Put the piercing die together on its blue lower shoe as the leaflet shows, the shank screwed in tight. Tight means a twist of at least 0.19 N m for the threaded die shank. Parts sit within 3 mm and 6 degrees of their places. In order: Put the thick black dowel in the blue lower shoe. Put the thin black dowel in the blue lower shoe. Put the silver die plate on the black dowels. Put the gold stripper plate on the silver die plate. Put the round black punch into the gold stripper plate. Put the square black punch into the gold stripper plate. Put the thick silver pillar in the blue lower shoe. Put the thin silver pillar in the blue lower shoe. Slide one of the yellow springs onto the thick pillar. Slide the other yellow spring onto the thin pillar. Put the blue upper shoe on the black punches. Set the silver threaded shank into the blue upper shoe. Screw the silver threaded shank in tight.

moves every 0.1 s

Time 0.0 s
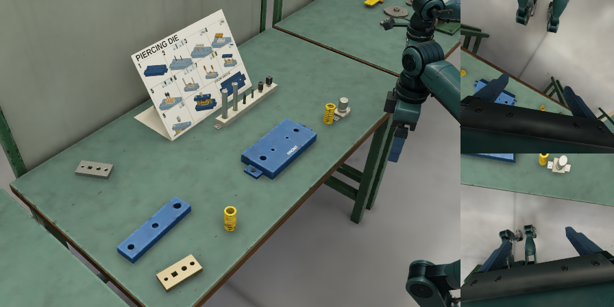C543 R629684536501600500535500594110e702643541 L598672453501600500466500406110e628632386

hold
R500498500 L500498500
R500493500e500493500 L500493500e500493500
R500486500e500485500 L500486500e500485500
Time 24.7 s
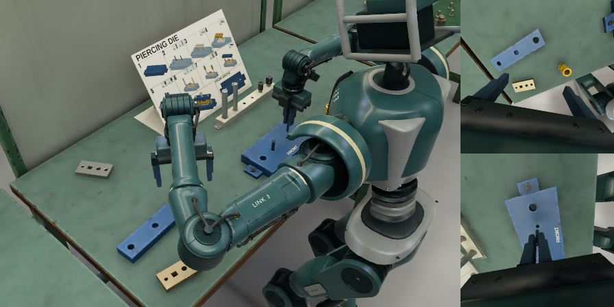C543 R549728538500600500575500434007e604683589 L476700449500600500599500517110e492665378

hold
R500500500
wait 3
R500506500
R501512500500500499500
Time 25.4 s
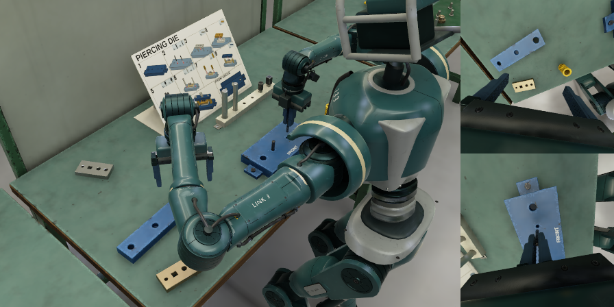C543 R549729538500600500575500434007e604683589 L476700449500600500599500517110e492665378

R501513500
R500512500
R500512500
R500513500
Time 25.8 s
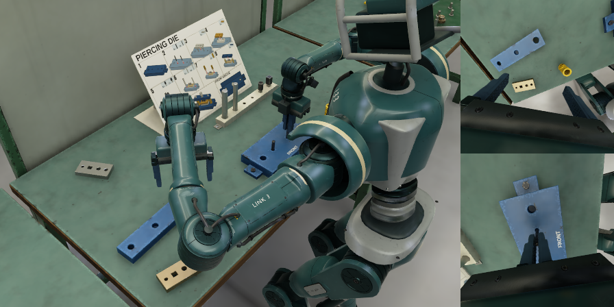C543 R549735538501600500575500434007e604686589 L476700449500600500599500517110e492665378

R500515500
R499516500
R500510500
hold
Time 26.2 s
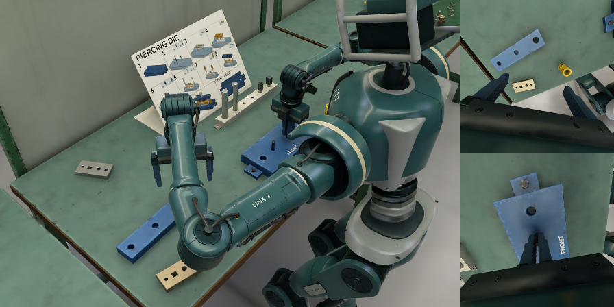C543 R549740538501600500575500434007e605688588 L476700449500600500599500517110e492665378

R500502500
hold
R500502500500500500524
hold
hold
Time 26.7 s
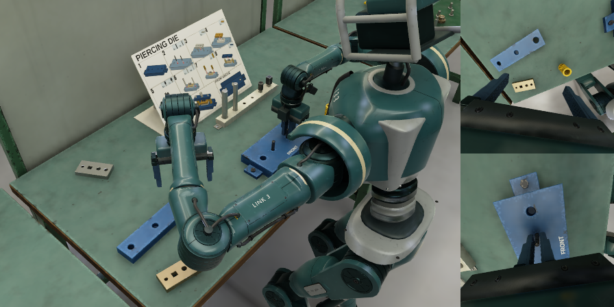C543 R549741538500600500575500434017e605689588 L476700449500600500599500517110e492665378

hold
hold
hold
R500498500 L498501502501499500476
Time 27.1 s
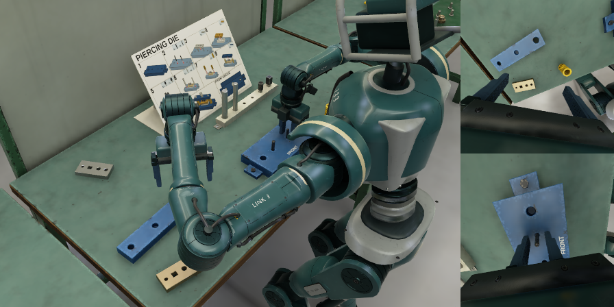C543 R549741538500600500575500434031e605689588 L476700449500600500599500517110e492665378

R500488500 L489506509503495501500
R499476502500500500513 L479511517506490501500
R497469510 L469516525509485502500
R494470521 L463518530510483504500
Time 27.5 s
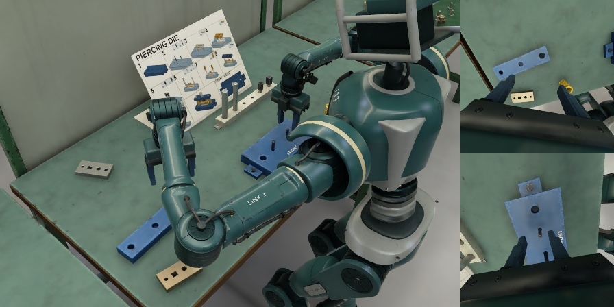C543 R548730541500600500575500434044e605684589 L466706458497600510594499533086e490666381

R490480536 L460519532510481505500
R487491546 L460519532510481506500
R486497552 L459519531510481507500
R486498553 L459519531510481507500
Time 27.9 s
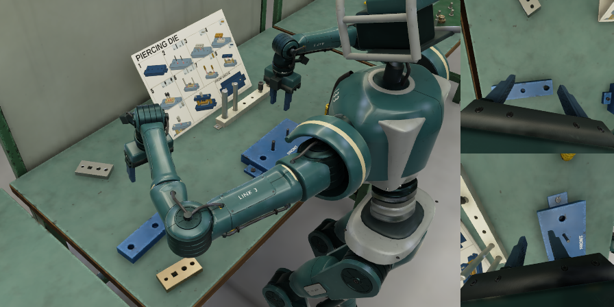C543 R543726561501600500575499434044e610680591 L448714471485597521581500558086e484670389

R486498552 L459518531510482508500
R486498552 L458518531509481509500e489508523
R485499552500500501500 L458518530508481509500
R485499553 L458518530508481510500
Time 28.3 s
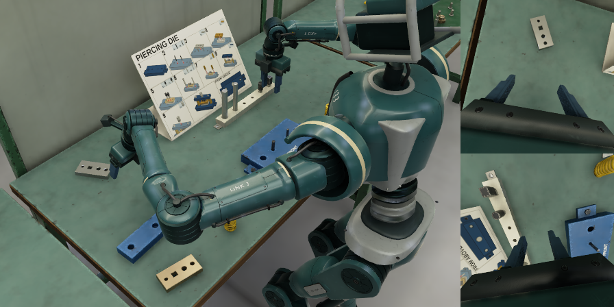C543 R537726583500600499575499434044e611678592 L431722484467591526562500579086e479674400

R485500552 L459518529507481510500
R486503549 L458518528507481511500
R489509539 L458517529506482512500
R493514527 L459518529505482512500
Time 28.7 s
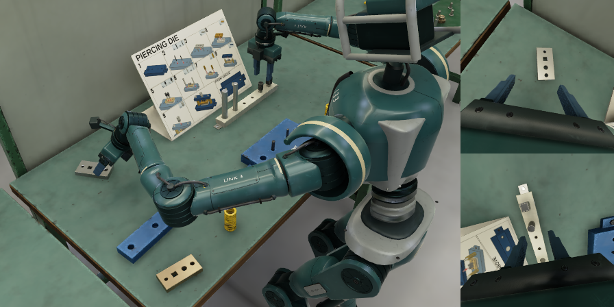C543 R532727601500600499575499434044e606677591 L415729495450583523541500591086e476680415

R496511513 L460518527504482511500
R498505505 L462519526503484510500
L471519520502490507500
L481517514501495504500
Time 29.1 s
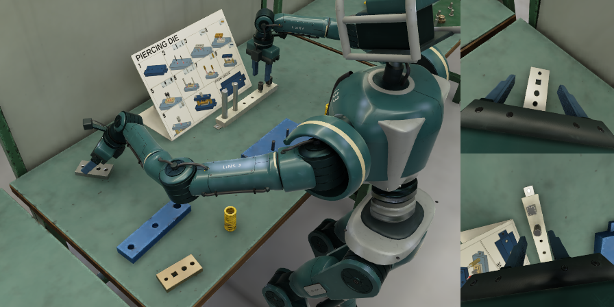C543 R531731605500600500575500434044e605678590 L399738506435575513520500598086e476686436

L489510507
hold
L499500500
hold
hold
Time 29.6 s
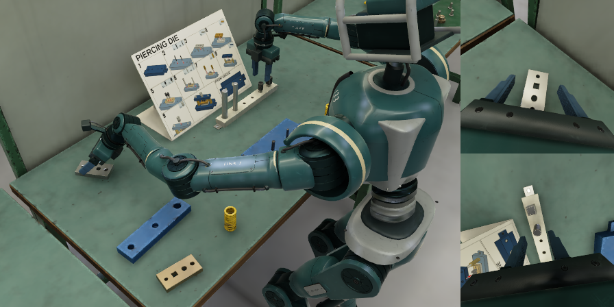C543 R531730605500600500575500434044e605678591 L397740507434574513519500598086e477687441

L501509501
L503518501499499500500
L503521501
L501517501500500500460
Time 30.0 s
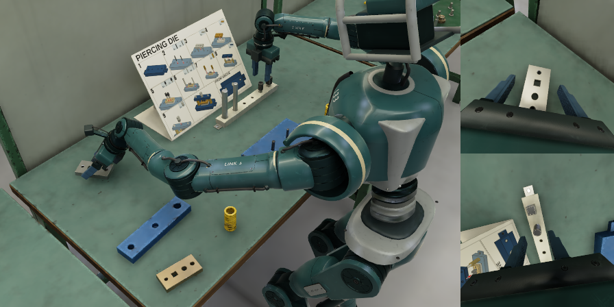C543 R531730605500600500575500434044e605678591 L398746508434574512518500598086e478690443

L500510500500500500460
L500503500500500500462
hold
hold
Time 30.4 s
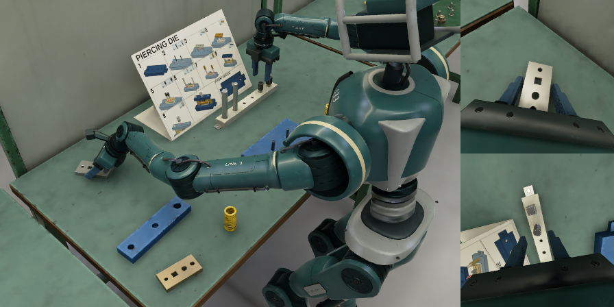C543 R531730605500600500575500434044e605678591 L398749508434575512518500598054e479691443

hold
hold
hold
L501498500
L509490501
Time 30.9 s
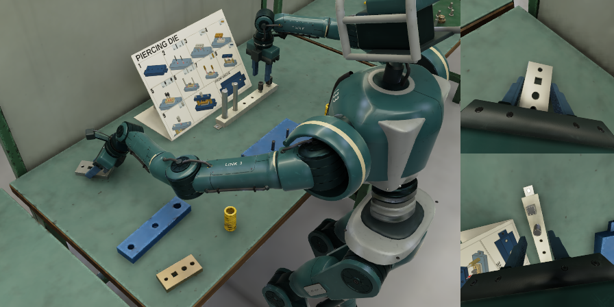C543 R531730605500600500575500434044e605678591 L398749508434575512518500598052e479691443

L519480504500503500500
L534477508501512501500e493490466
L548481510501522501500
L556486510500526500500
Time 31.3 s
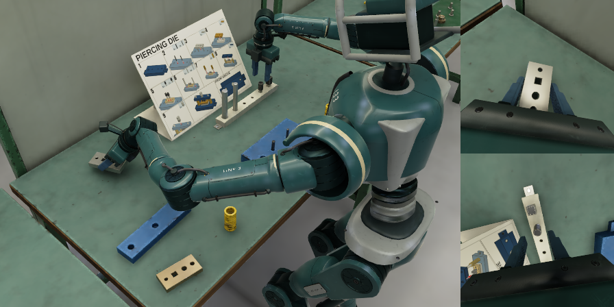C543 R531730605500600500575500434044e605678591 L412742510437574523535500594052e476688430

L557487511500528500500
L556487512500528500500
L557487511500528500500
L558487511500528500500
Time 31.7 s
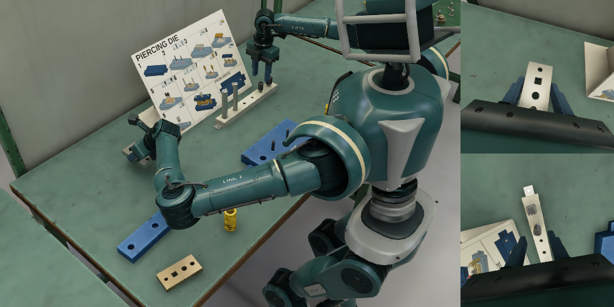C543 R531730605500600500575500434044e605678591 L433738514449575543565501576052e477685416

L558488511500528500500e501490483
L558487511501529500500e500488488
L558486510501528500500
L558487509501528500500
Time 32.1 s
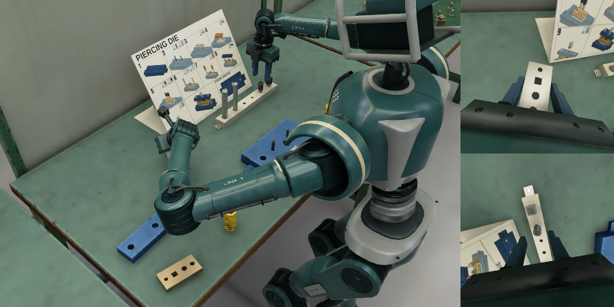C543 R531731605500600500575500434044e605678591 L458734519471575560590500543052e477682411

L559487509501529500500
L559486509501528500500
L560486508500528500500
L560487508500528500500
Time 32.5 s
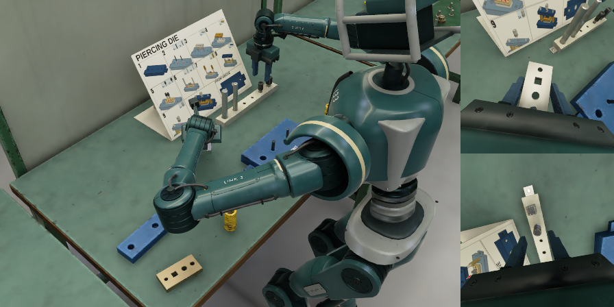C543 R531730605500600500575500434044e605677590 L486729522502575566600500497052e476680411

L559487507501528500500e496494515
L559487506501528500500
L559487506501528500500
L558489506500527500500
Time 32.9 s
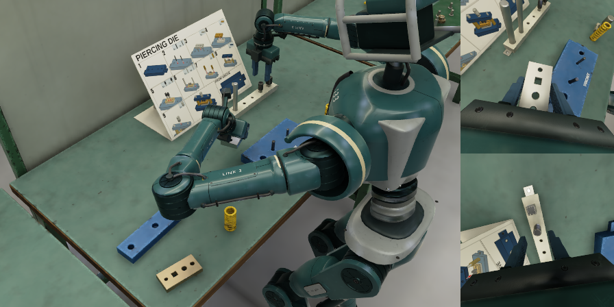C543 R531730605500600500575500434044e605677590 L512725525528575560590500457052e475679420

L555492505501525500500
L543502504501517499500
L528510502500508499500
L514508501500503500500
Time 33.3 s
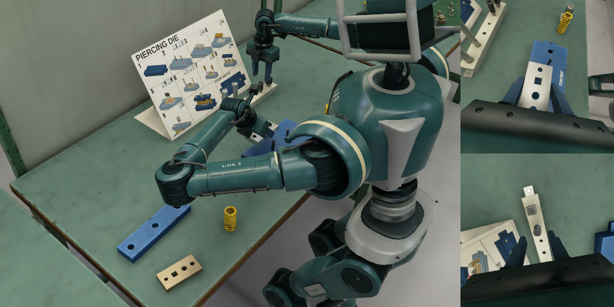C543 R531730605500600500575500434044e605677590 L530726527543575551576500435052e475682431

L505502500
L501500500
L500499499
hold
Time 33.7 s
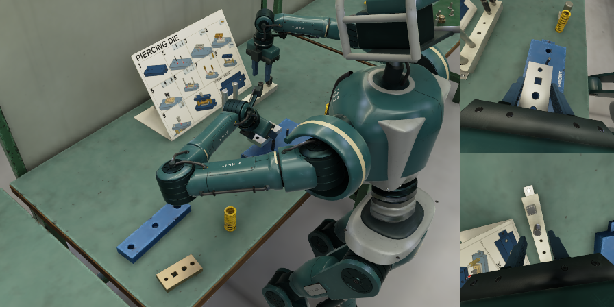C543 R531730605500600500575500434044e605677590 L532727527543575550576500435052e475682431

hold
hold
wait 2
L510499505
L520500510
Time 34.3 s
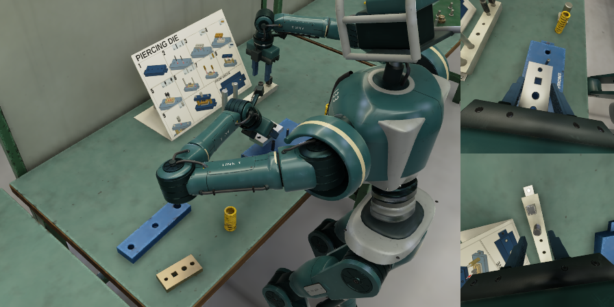C543 R531730604500600500575500434044e605677590 L534727528543575550576500435052e475682433

L526500512501500499500
L524500511e504503522
L520501509e504502520
L514503507e504503515
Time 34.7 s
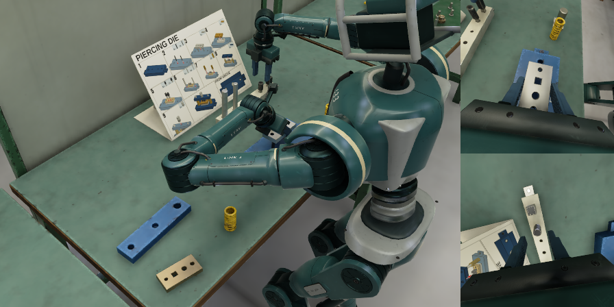C543 R531731605500600500575500434044e605677590 L544728533544574551576500435052e477684442

L507506503
L502508500
L500509499
L500510499
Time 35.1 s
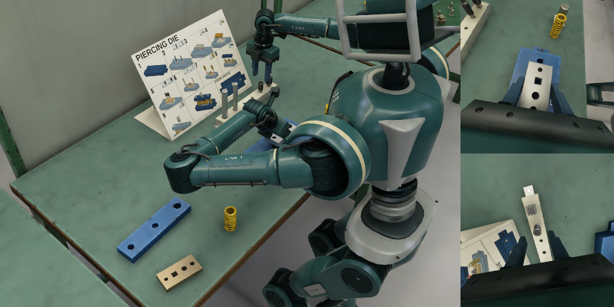C543 R531730605500600500575500434044e605677590 L545732533544574551576500435052e478687444

L500506500
hold
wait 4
L500497500
hold
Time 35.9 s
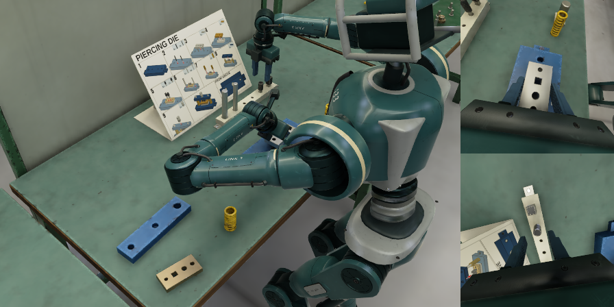C543 R531730605500600500575500434044e605677590 L545734533544574551576500435052e478688444

hold
hold
L501508500
L501516500
